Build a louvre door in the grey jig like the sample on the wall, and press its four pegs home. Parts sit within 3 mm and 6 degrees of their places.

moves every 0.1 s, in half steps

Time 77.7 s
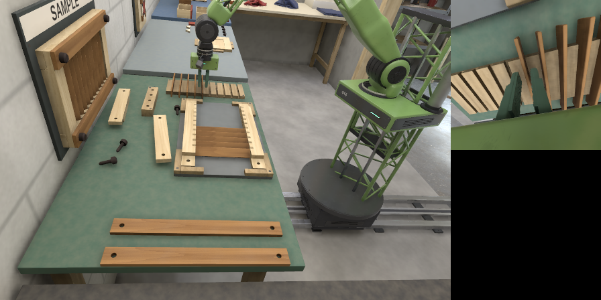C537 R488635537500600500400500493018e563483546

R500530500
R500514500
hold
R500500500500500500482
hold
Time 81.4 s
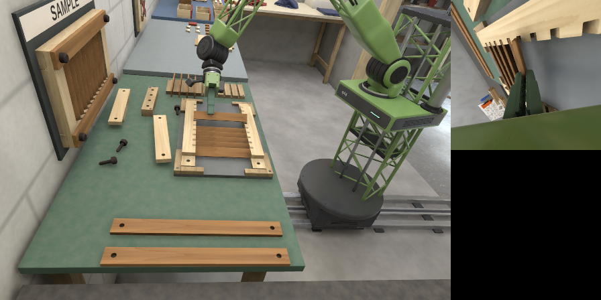C537 R498629466505571430495571571005e561489527

R502514501
R497508501
R496504500
R498504499
R501504498
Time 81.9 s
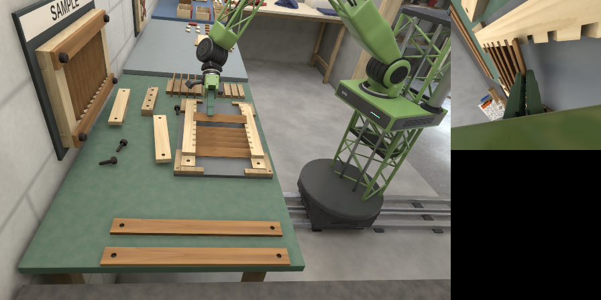C537 R498630466505571429495571570005e559491527

R502508494
R501512492
R501516486
R500520483
R501520481
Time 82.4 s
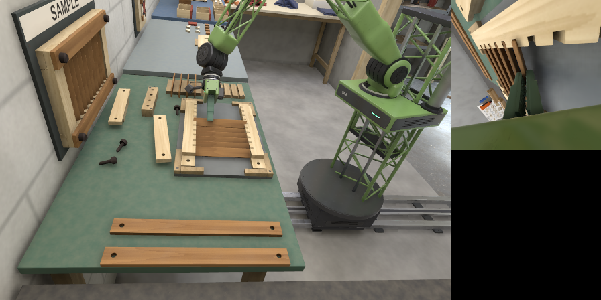C537 R498634462505571429495571571005e558493524

R501516486
R502510490
R500508494
R500504496
hold
hold
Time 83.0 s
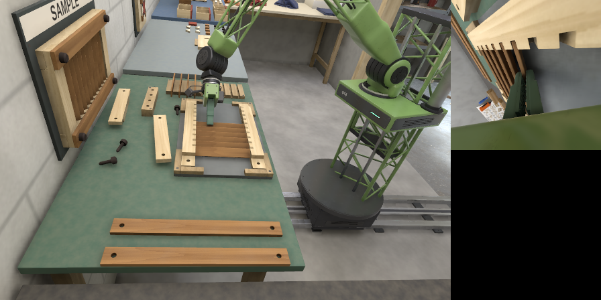C537 R499636461505571429495571571005e557495522

R500502500500500500510
R500502500500500500509
hold
hold
R500490506
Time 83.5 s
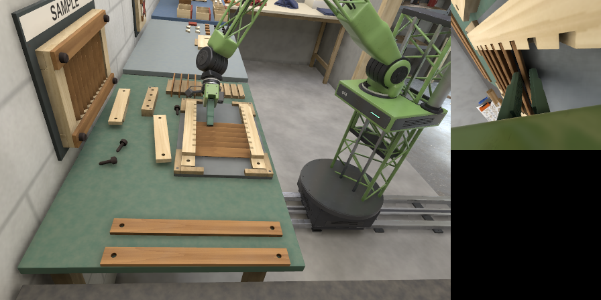C537 R499636460505571429495571571015e557495522

R498470521
R497454542503494503503
R493448562506484507500
R488460575510472513500
R486482580517460517500
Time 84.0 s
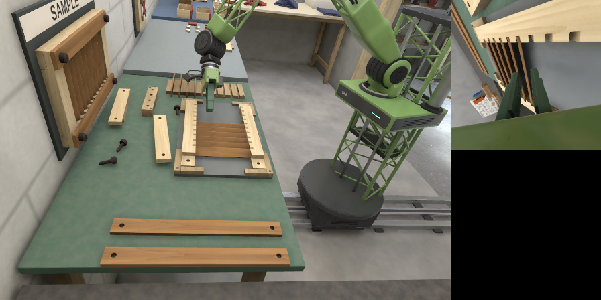C537 R497626473509574433483567572018e561488531

R483496581520452521500
R481502581519448523500
R480502583519448523500
R479502582521448523500
R479500582521448523500
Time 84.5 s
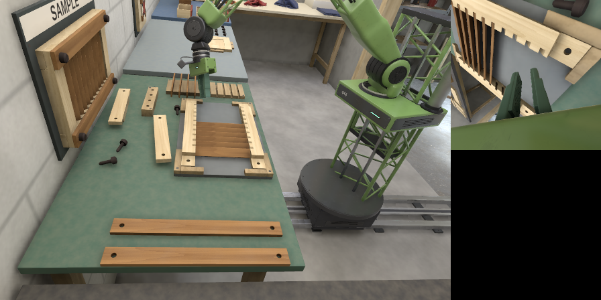C537 R492625495518587455438546564018e560487538

R479502582522448521500
R478500584521448523500
R477500581521448523500
R475498580521448523500
R473500580521448523500
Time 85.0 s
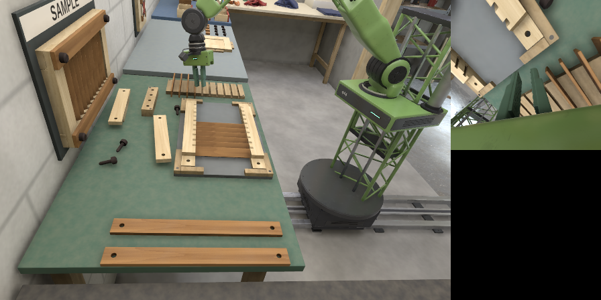C537 R486625518514597481407520531018e561485542

R473498580521450523500
R474498576520454521500
R478506560515462517500
R486522540510474513500
R492524520506486507500
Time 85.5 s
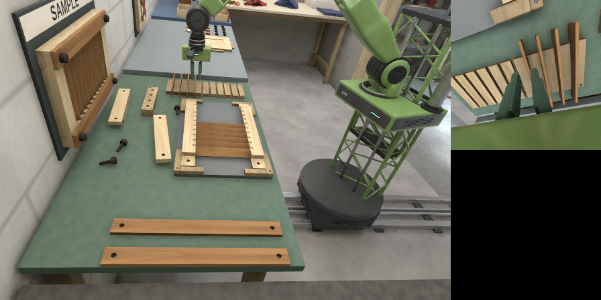C537 R480627536501600498400501496018e562483546

R497512507503494503500
R499502502
hold
hold
R500522500
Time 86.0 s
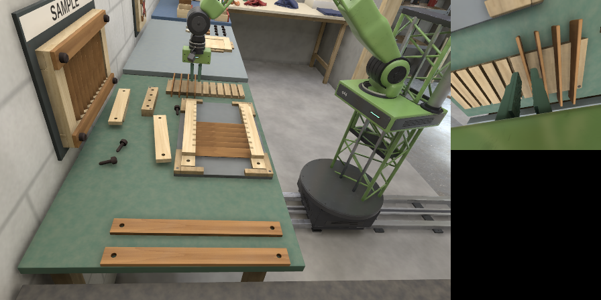C537 R480628537500600500400500493018e562484546

R500544500
R500550500
R502538501
R502522501
hold
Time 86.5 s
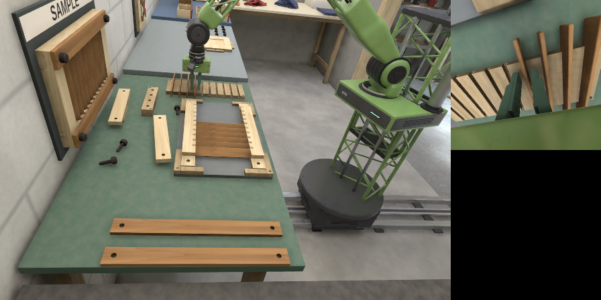C537 R480638537500600500400500493018e557489545

hold
R500498500500500500482
hold
hold
hold
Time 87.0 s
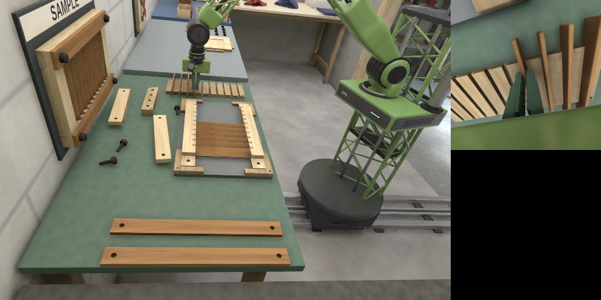C537 R480638537500600500400500493006e557489545

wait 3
R500500500
hold
hold
R500476500
R501452498501502498500
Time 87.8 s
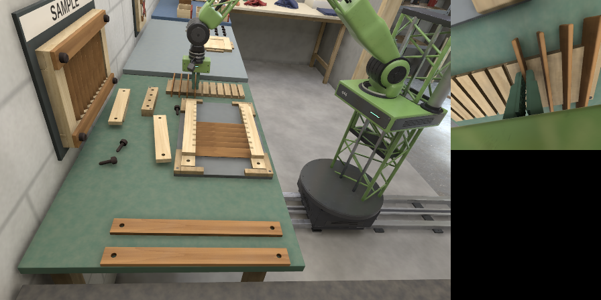C537 R480637537500600500400500493005e558488545

R507434483496512494500
R513438466491524490500
R520460448485538483500
R524484432483548478500
R526500424479550477500
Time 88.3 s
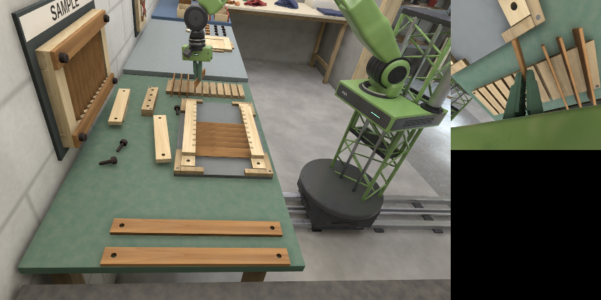C537 R484624526510599489403512519005e562484544

R526498424479550477500
R525496426479552477500
R523498425479552477500
R523498425479552477500
R523496425479552477500
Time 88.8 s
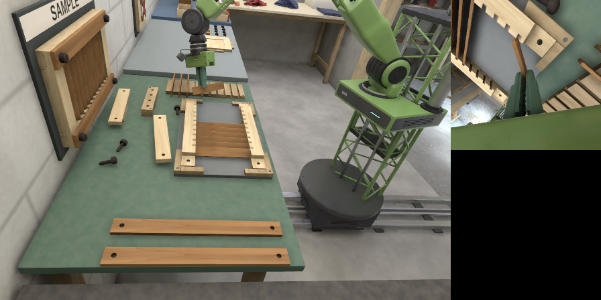C537 R490623506519591464427538557005e561486541

R521498424479552477500
R520496426478552479500
R518496427478554479500
R518496427479552477500
R516500431481550477500
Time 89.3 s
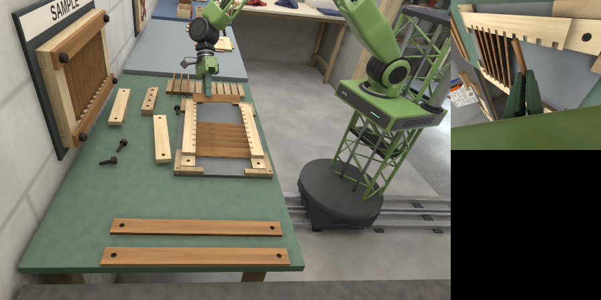C537 R496622485513578439470562573005e562485537

R514504437482546480500
R510518452488530487500
R504534469494516493500
R501528486
hold
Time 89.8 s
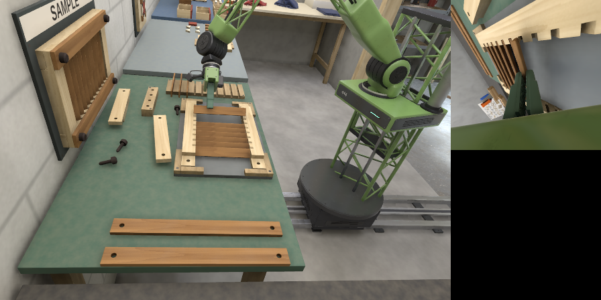C537 R497627474505571430496570571005e560488532

hold
hold
R501506498498500499500
R501512496
R501516498
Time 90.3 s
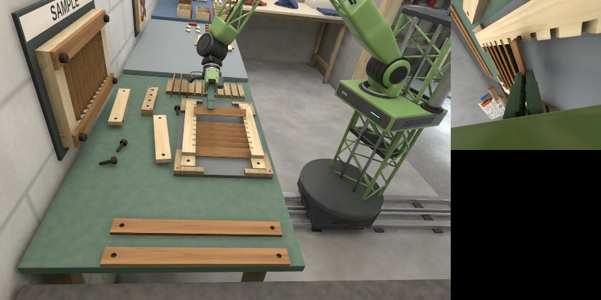C537 R498628474505571429496571570005e560489532

R501514498
R498510499
R496506500
R497504501
R500504500
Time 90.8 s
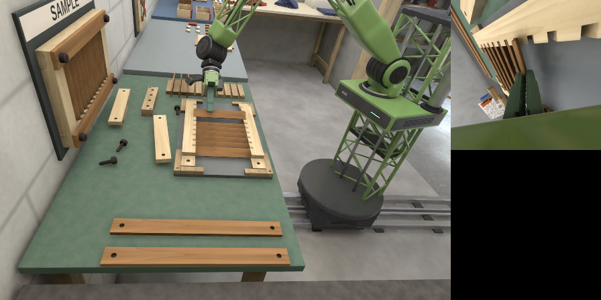C537 R498630473505570429495571570005e558491532

R501508496
R502512490
R501518486
R501520481
R501520481
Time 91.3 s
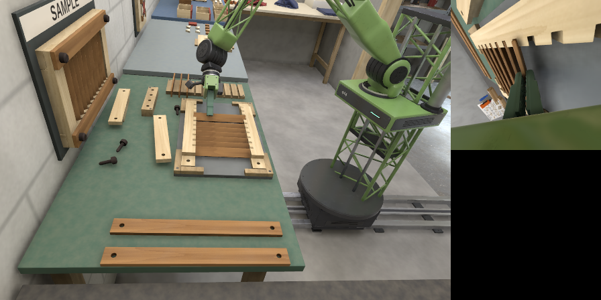C537 R498633470505570429495571570005e557493529

R501516486
R500510489
R500506494
R500504496
hold
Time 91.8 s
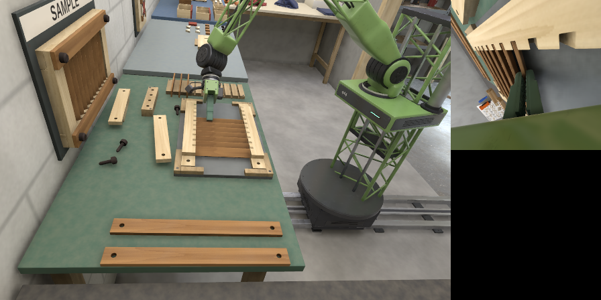C537 R498636468505571429496571570005e557494527

hold
R500500500
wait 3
R500500500500500500510
R500500500500500500509
hold
hold
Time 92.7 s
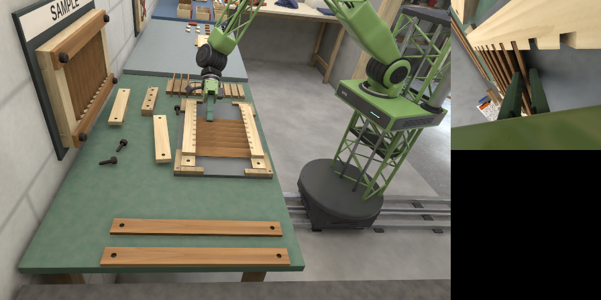C537 R498636468505571429495571570015e557494527

R500494504
R500476517
R497460535501496503503
R491450557506486507500
R484456569511474511500
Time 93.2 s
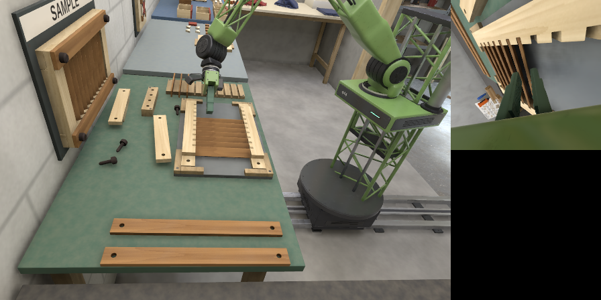C537 R497628475506572431491569571018e560489533

R478476571515460517500
R474494571518452520500
R474502571519448523500
R471502573521448523500
R471502573521450523500
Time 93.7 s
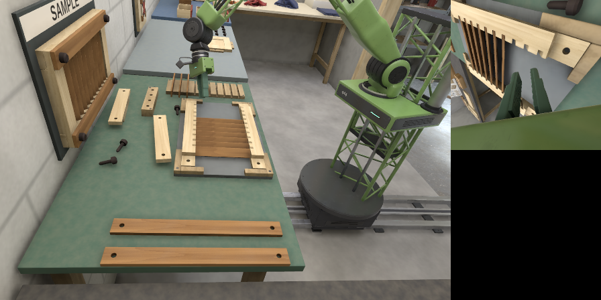C537 R491625495518584449448552568018e559489539

R470502572521450523500
R469500574519448523500
R467500573519448523500
R467500573521450523500
R468500571521450523500
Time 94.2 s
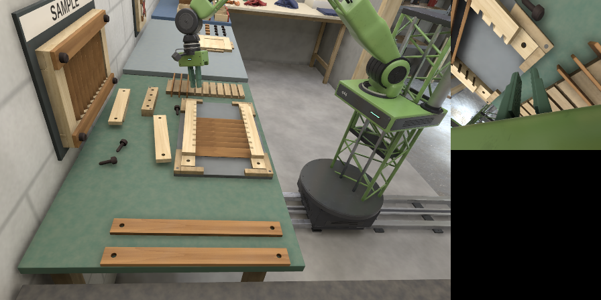C537 R482625515517595474413526541018e558489542

R465500572521448523500
R465498572521450523500
R467496567519452523500
R472504556516458519500
R478518539512472513500
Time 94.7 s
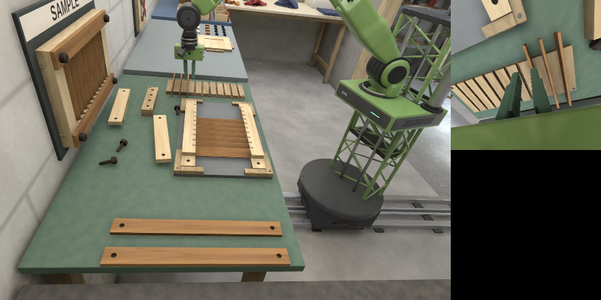C537 R473625533503600496400503500018e559487545

R487524521508484507500
R494516509
hold
hold
hold
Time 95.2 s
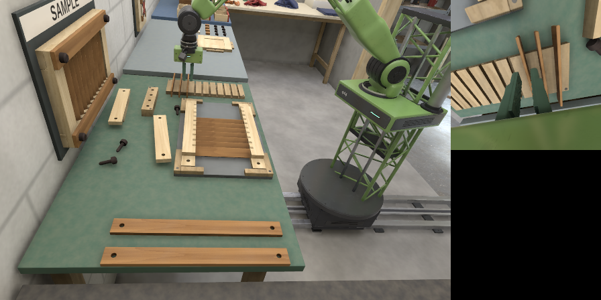C537 R472628536500600500400500493018e558489546

R502522501
R502544501
R500550500
R500538500
R500520500
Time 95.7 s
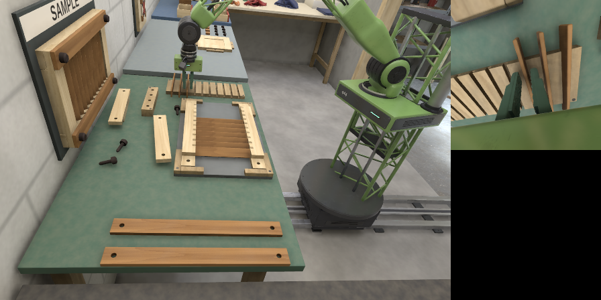C537 R472638536500600500400500493018e554494545

hold
hold
R500500500500500500482
hold
hold
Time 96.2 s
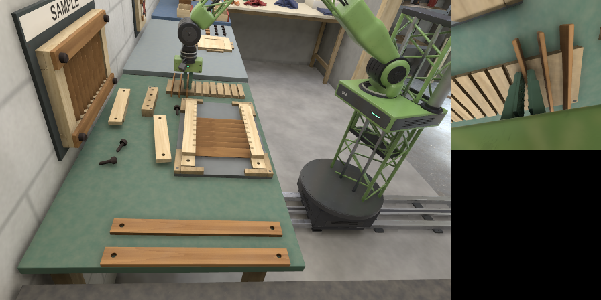C537 R472638536500600500400500493006e554494545

hold
hold
hold
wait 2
R500476500
R501450498500502500500
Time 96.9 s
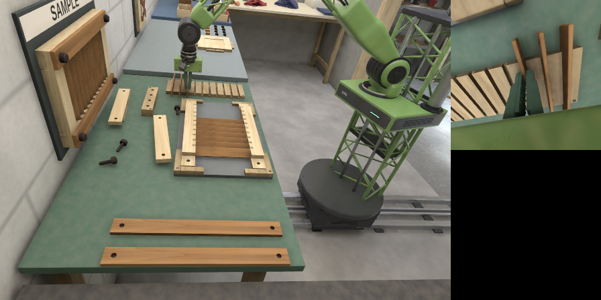C537 R472637536500600500400500493005e554493545

R510434487495512496500
R518438471491524490500
R526462455486538482500
R534484440481546477500
R535498434479550477500
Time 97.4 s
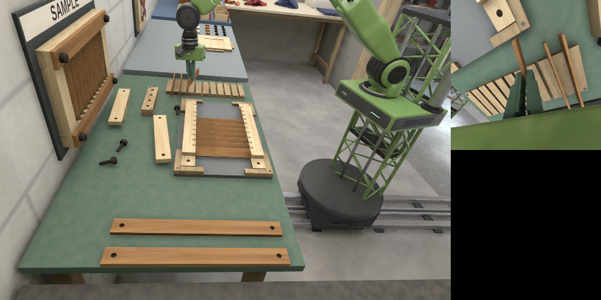C537 R477624527510599489403512519005e559488544

R535498434479552477500
R533498433479552477500
R533498433479552477500
R533496433479552477500
R532496435479552477500
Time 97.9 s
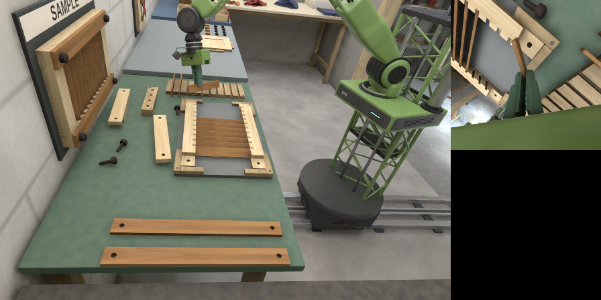C537 R486623509519591463427538557005e559488543

R530496434479552477500
R530496434479552477500
R527496436479552477500
R525496437479552477500
R524498439481550477500
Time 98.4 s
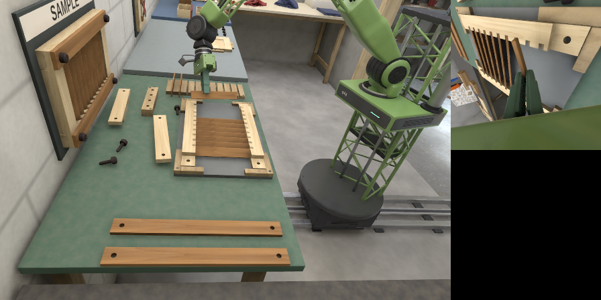C537 R494622491513578439470562573005e561486541

R522504444482546480500
R515520456488532487500
R509534471494516493500
R503526486
R500508496498502499500
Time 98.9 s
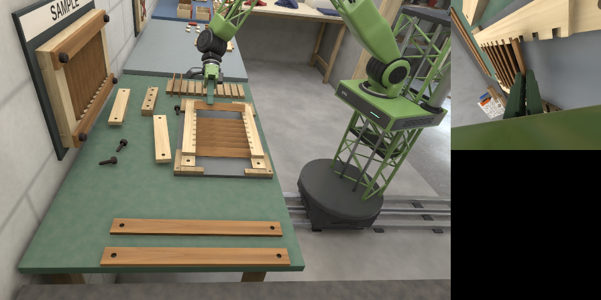C537 R497627481505571430496570571005e560488537

hold
hold
R502506501
R503514499
R503516499
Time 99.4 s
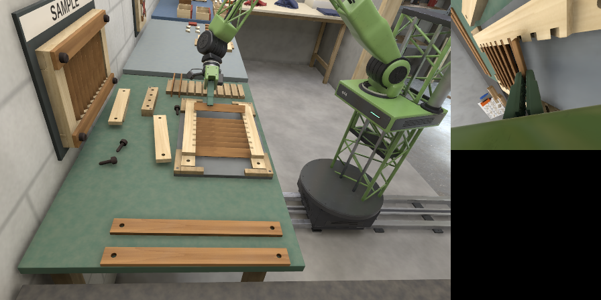C537 R497628481504571429496571571005e559489537

R501514498
R498508499
hold
hold
R500504500
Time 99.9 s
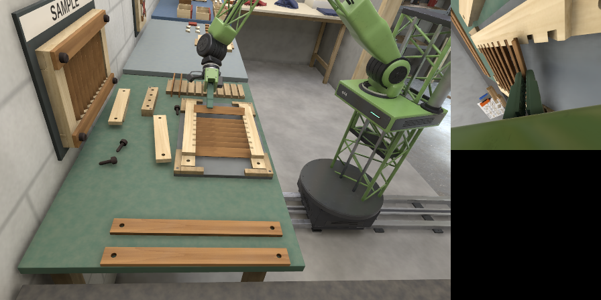C537 R497630481504570429496571570005e558490537

R500508496
R502512490
R501518486
R503520482
R501520481
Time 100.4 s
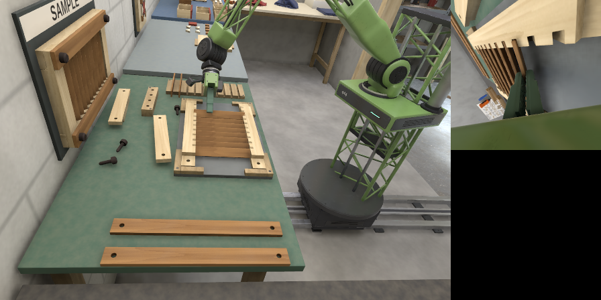C537 R498634477504570429496571570005e557492534

R502516484
R500510489
R500506494
R500504496
R501502498
hold
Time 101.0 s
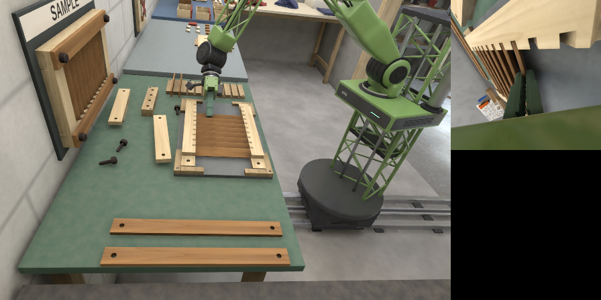C537 R498636475504571429496571570005e556494532

hold
R501502498500500500510
R501502498500500500509
hold
hold
R499490508
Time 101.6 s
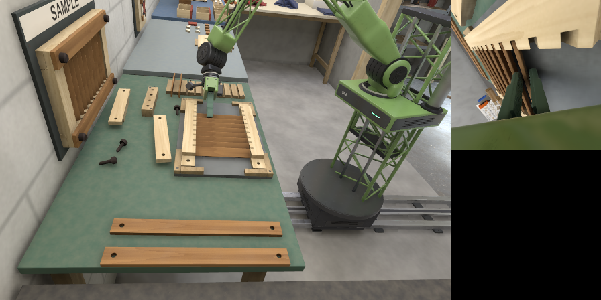C537 R498636475504571429495571570015e556494532

R498472521
R493454540503494503503
R486448557506482507500
R479460565510470513500
R472482566516458519500
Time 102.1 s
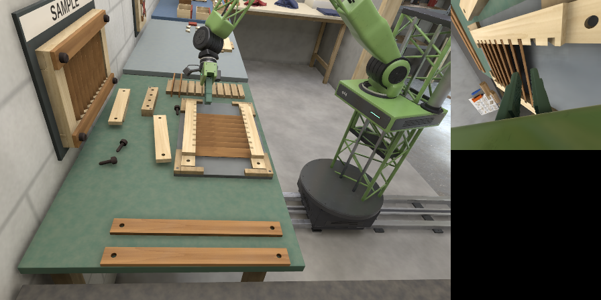C537 R495626486509574433483567572018e559488539

R467496562520452521500
R463502561520450521500
R462502563519448523500
R462502564521448523500
R462502564521448523500
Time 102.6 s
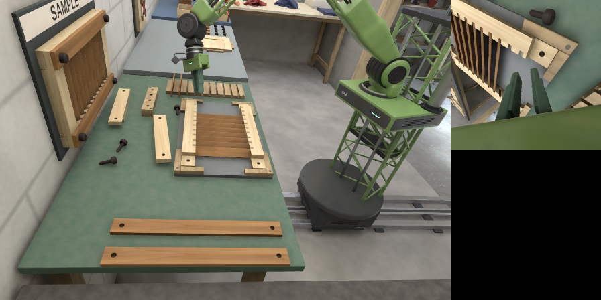C537 R485625504519587455438546563018e557491543

R460502564521450523500
R460502564521450523500
R459500561519448523500
R456498562519448523500
R456498562521450523500
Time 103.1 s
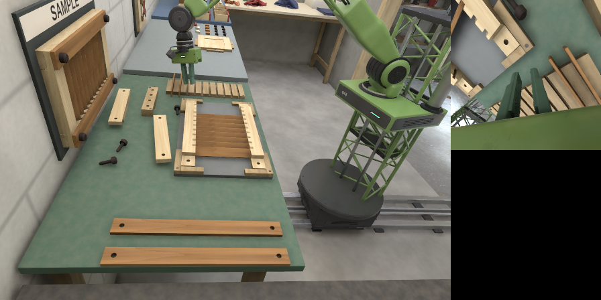C537 R474625521515597481407520531018e555492544

R457498560521450523500
R458498557519452523500
R465506546514462518500
R478520530510476513500
R488524515506486507500
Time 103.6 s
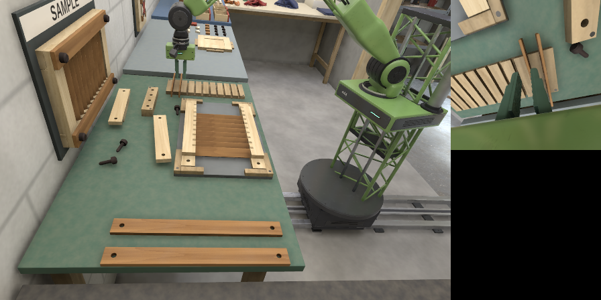C537 R464627535501600498400501495018e555493545

R496512505503494503500
hold
hold
R500502500
hold
R500504500
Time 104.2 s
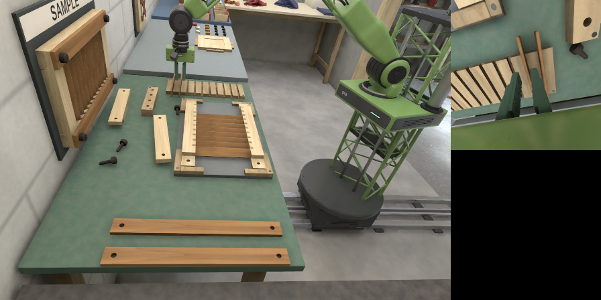C537 R464628536500600500400500493018e554494545

R500522500
R500542500
R499548502
R499538502
R500520500
